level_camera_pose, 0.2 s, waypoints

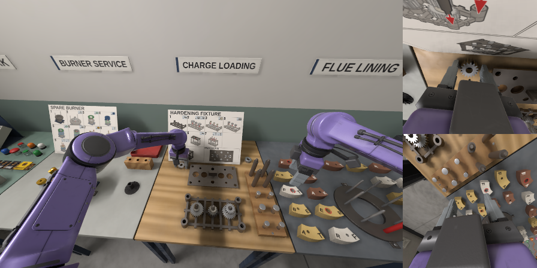R 336 416 283, 0 100 0, 45 0 89, 66. L -114 618 480, 0 100 0, 98 0 -18, 52. Base. Camera 1483, 0 63 78, 100 0 0
R584604321500600500545500589066 L472655370500600500598500482052 B500500500

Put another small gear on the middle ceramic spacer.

L472654370500600500598500482000
